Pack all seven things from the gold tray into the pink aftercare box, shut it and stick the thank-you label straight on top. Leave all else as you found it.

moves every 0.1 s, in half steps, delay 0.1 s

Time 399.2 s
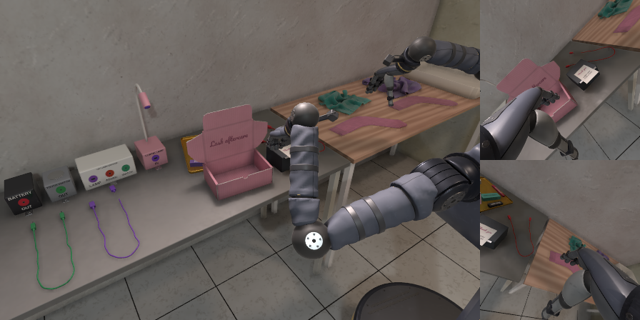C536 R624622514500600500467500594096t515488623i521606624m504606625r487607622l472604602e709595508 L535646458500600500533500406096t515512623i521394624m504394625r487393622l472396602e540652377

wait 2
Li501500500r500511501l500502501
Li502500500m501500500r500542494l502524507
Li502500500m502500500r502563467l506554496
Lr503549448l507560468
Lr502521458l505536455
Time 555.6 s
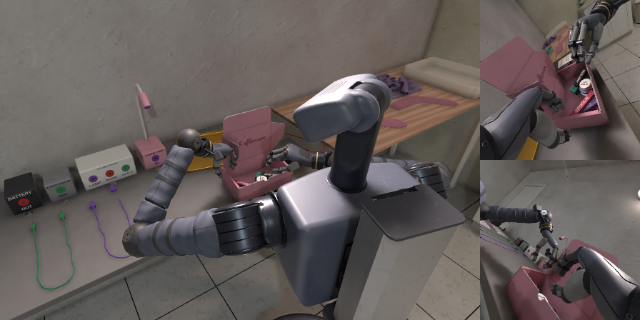C536 R525665468424562520440421515020t515530625i524564625m507564626r490540566l479539560e655663449 L484669471509599510433514427041t515481624i524426625m506424626r490460566l479461559e429665391

hold
R500502500 Lm500501500
hold
R498500499
hold
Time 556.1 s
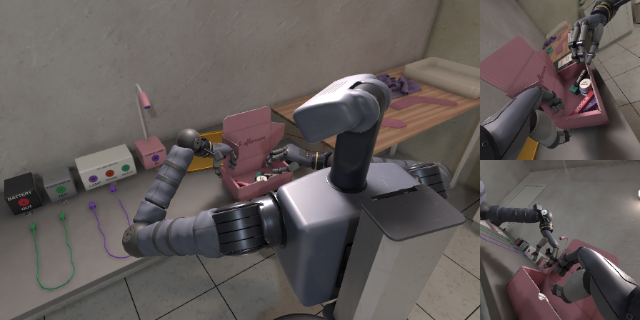C536 R525665468424562520440421515020t515530625i524564625m507564626r490540566l479539560e655663449 L484669471509599510433514427040t515481624i524426625m506426625r490460566l479461559e429665391

R500500500
R502500501499500497500
R501500503497500492500
R500502506494498483500
R500502511494498472500
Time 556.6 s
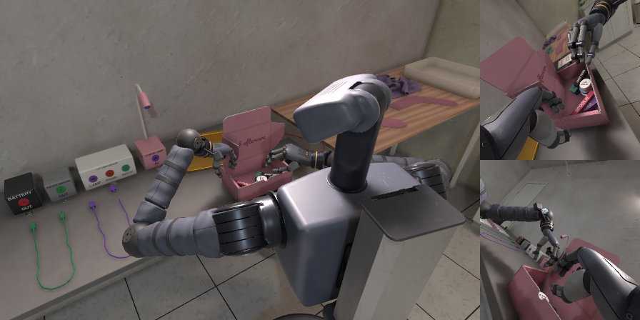C536 R525665468428567517435426516020t515530625i524564625m507564626r490540566l479539560e655657453 L484669471509599510433514427040t515481624i524426625m506426625r490460566l479461559e429665391

R501502513491502467500
R501504513488504463500
R502506511488506463500 Lm499499500
R502504511488512465500
R503504510486516469500e466450527
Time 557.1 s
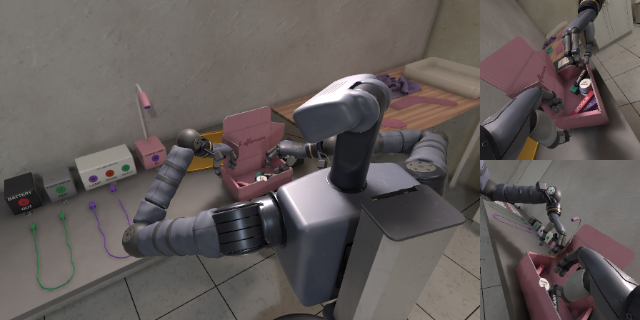C536 R526667472454588513416452526020t515530625i524564625m507564626r490540566l479539560e649636464 L484669471509599510433514427040t515481624i524426625m506426625r490460566l479461559e429665391

R502504507487520472500e462460526
R502504505488526476500
R500502504489530479500
R501502503489532483500 Lm501499500
R501502503491534486500
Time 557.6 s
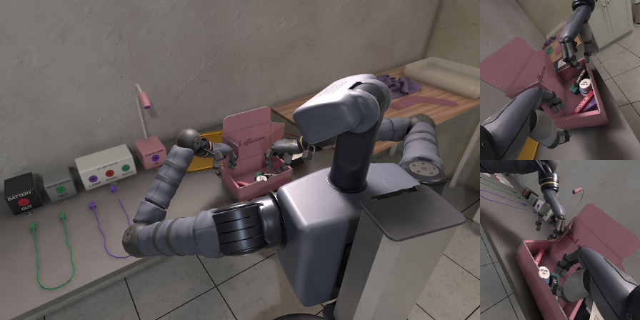C536 R527669473476597510418474551020t515530625i524564625m507564626r490540566l479539560e639630470 L484669471509599510433514427040t515481624i524426625m506425625r490460566l479461559e429665391

R502504501492534488500
R500502500494536489500e452484520
R500502500494536489500
R500504500494536489500
R502504501493536491500
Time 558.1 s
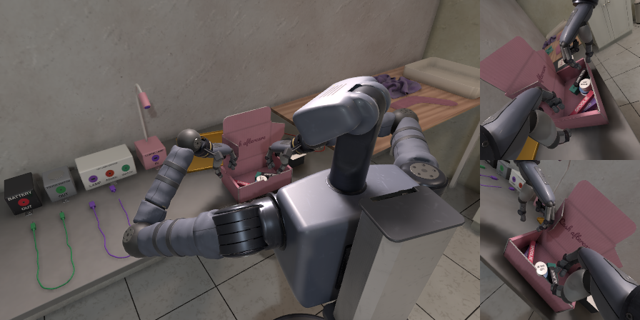C536 R528670473490599509437487577020t515530625i524564625m507564626r490540566l479539560e627627474 L484669471509599510433514427040t515481624i524426625m507425625r490460566l479461559e429666391

R503506499493536491500
R503518499495528492500
R500538500498516495500 Lm499500500
R502546501
R502540501
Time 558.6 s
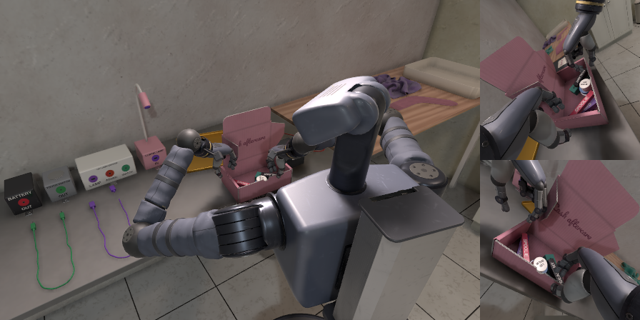C536 R529677473497600506454493589020t515530625i524564625m507564626r490540566l479539560e619630476 L484669471509599510433514427040t515481624i524426625m506426625r490460566l479461559e429666391

R500526500
R500512500500500500500
Lm501499500
hold
R500500500
Rt500506500i500496501m499494500
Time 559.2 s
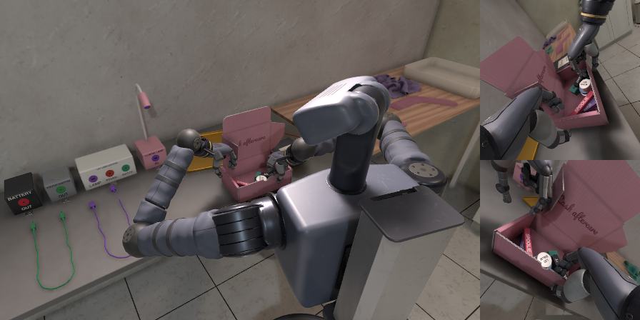C536 R529680473497600506454493589020t515530625i524564625m507564626r490540566l479539560e619632476 L484669471509599510433514427040t515481624i524426625m507426625r490460566l479461559e429666391

Ri500496501
R500502500t500506500i500494500m500494500
Rt500506499i500492499m500494499
Rt500505500i500493500m500494500
Rt500505500i500494500m500495500
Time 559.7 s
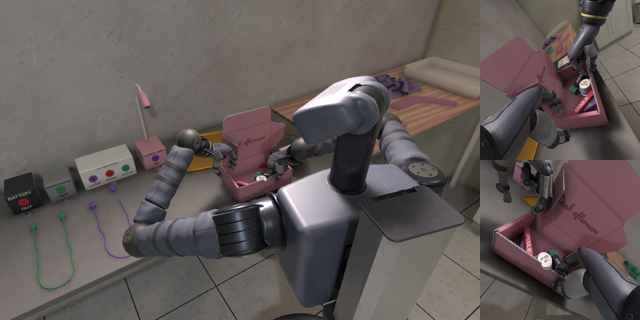C536 R529681473497600506454493588001t515539624i524555626m506555626r490540566l479539560e618632476 L484669471509599510433514427040t515481624i524426625m507426625r490460566l479461559e429666391

Rt500504500i500499500m500500499
Rt500506498i499495498m500496498l500500499
Rt501516493i498491496m499491495r500500497l500500498
Rt503525488i496486494m499486493l501500497 Lm499499501
Rt503526487i496485494r500500497
Rt503526487i497485493m498486492r500500497l501501497 L501500503
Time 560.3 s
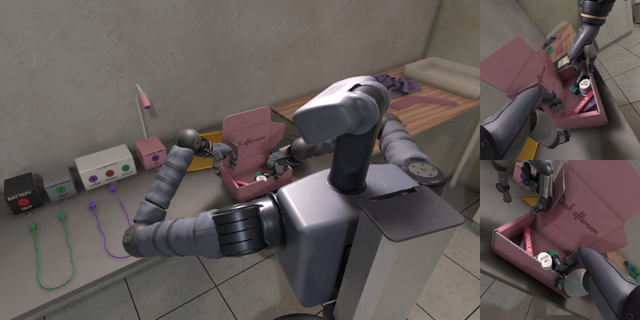C536 R529681473497600506454493588000t515541624i523554626m508553625r490540563l479539557e618632476 L484669471509599510433514427041t515481624i524426625m506425626r490460566l479461559e429666391

Rr500500497 L502500505498500499500
Rm496486493r500500497l500500498 L503502510m500500499
Ri494486494m496487493r500500497l500500498 L502502511
L504500512500500500500
Rt502527487r500501498l500501498 L504500512
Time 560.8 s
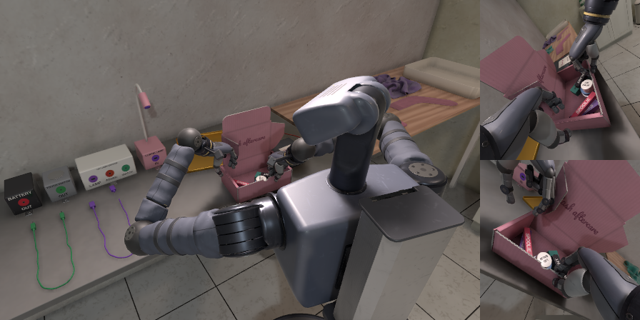C536 R529681473497600506454493589000t516541624i524553626m507553625r491540559l479540553e618632476 L485670473510599510433514427040t515481624i524426625m506426625r490460566l479461559e430666393

L503500514
L503500514
Rr499501499l500501499 L499500502
L493500484m501499500
L486500471
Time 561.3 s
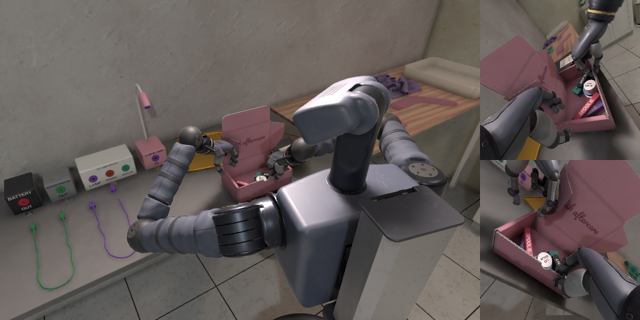C536 R529681473497600506454493588000t516541624i523553626m507553625r490541557l478541552e618632476 L485670474510599510433514427040t515481624i524426625m506425625r490460566l479461559e430666394

Rr500501499l500501499 L483500467
L482500463
L481498460
Rr500502499 L485500456499504502500m499500500
L495498453497508503500
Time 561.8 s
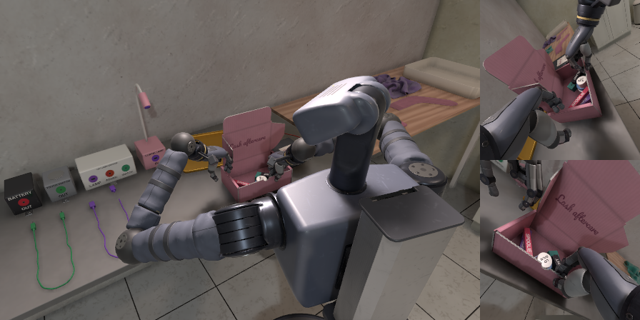C536 R529681473497600506454493588000t515541624i523553626m507553625r490542556l478542551e619632476 L480670464509599510432514428041t515481624i524426625m507425625r490460566l479461559e426664383

L516498459493512506500
L539500472492520510500
L550504492492524510500
L549508513492524510500
L538510523493518508500
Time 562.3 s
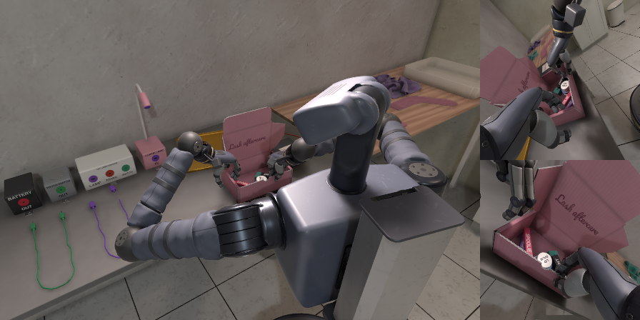C536 R529681473497600506454493588000t515541624i523553626m507553625r490543556l478542551e618632476 L488670459503600503420504440040t515481624i524426625m506425625r490460566l479461559e428664390

L526510521494512504500
L515506512497508503500
L507502505l500500501
hold
hold
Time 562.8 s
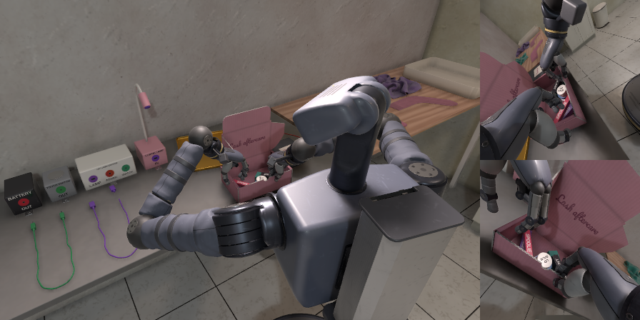C536 R529681473497600506454493588000t515541624i523553626m507553625r490543556l478542551e618632476 L492672462500600500416500446040t515481624i524426625m506425625r490460566l479461560e431664396

hold
hold
L501498498l500499500
hold
L501498498
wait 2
L501502498504500501500t500496500i500504500m500504500l500501500
L501504498509502505500i500505500m500505500
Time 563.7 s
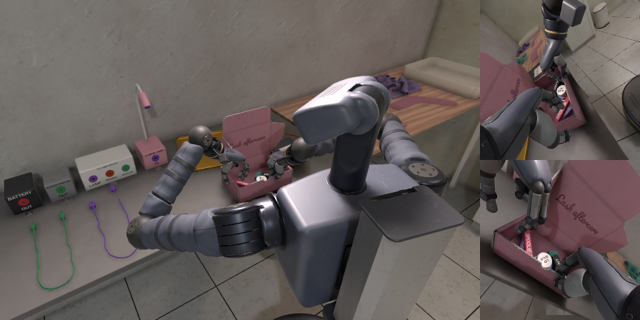C536 R529681473497600506454493588000t515541624i523553626m507553625r490543556l478542551e618632476 L492672461500600501416500446039t515480624i524427625m506426625r490460566l479460560e431664396

L501510496513504510500t500496500i500505500m500505500
L503516497519506512500t500496500i500504500m500504500
L503524497517504511500t499500500i500501500m501500500
L501530496510502506500t500493499i500504499m500504499r500499499l500500499
L501530498t500498500i500501500m500501500r500499500
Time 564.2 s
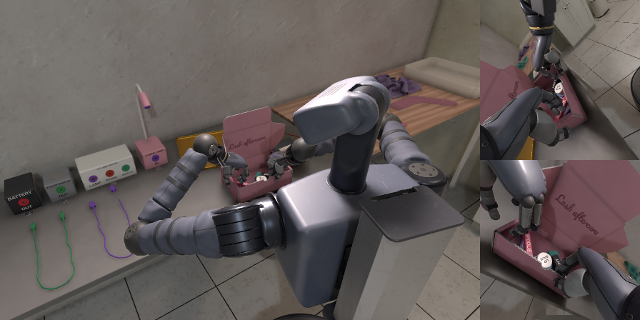C536 R529681473497600506454493588000t515541624i523553626m507553625r490543556l478542551e618632476 L492677461491599514414500449028t515475624i524433625m506432625r490460566l479461560e430666391

L500524500502500501500t501493499i500503499m500504499r500500499
L500512500t500502500i500499500m500499500r500500501
Lt500502501
Li500498501
Lm500500501
L500500500t500495500i500503501m500503501
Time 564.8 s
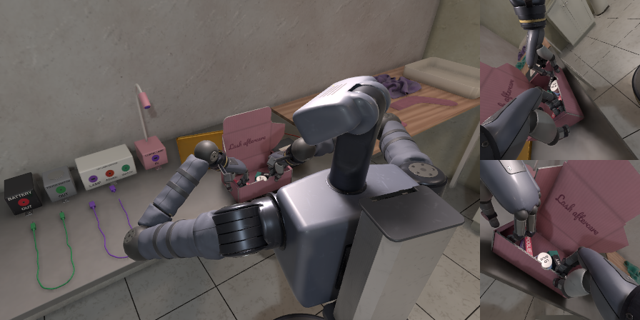C536 R529681473497600506454493588000t515541624i523553626m507553625r490543556l478542551e618632476 L492680461491598515414500448026t515474625i524433625m506432625r490460566l478461559e430668390

Lt500493500i500505500m500504500
L500502500i500506500m500506500
Lt500495500i500507500m500505500
Lt500495500i500506500m500505500
Lt500495500i500507500m500506500
